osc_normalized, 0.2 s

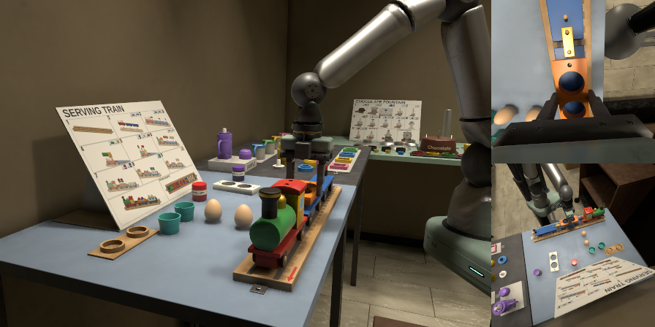R 467 -53 83, 0 1 -100, -86 51 0, 55. Camera 742 759 318, -16 -97 -20, -99 16 1

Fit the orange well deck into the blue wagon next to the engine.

[0.000, 0.000, -0.027, 0.000, 0.000, 0.000, 0.17]
